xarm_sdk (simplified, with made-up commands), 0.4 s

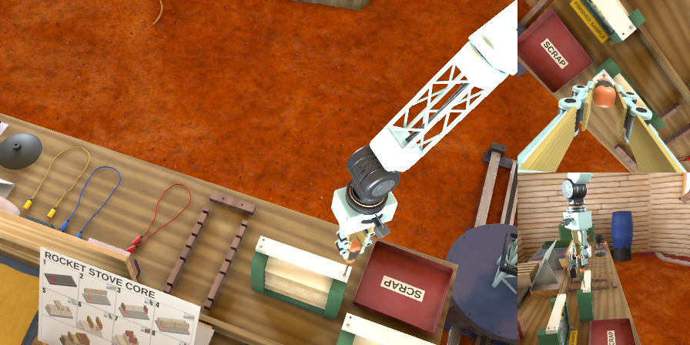R 584 554 387, 0 0 -100, 75 66 0, 29. Base. Camera 539 1312 1822, 20 -51 -84, -93 -36 0
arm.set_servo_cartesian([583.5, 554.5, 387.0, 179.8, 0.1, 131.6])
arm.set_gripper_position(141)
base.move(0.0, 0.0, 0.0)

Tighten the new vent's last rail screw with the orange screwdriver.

arm.set_servo_cartesian([583.6, 554.6, 386.9, 179.8, 0.1, 153.0])
arm.set_gripper_position(113)
base.move(0.0, 0.1, 0.0)
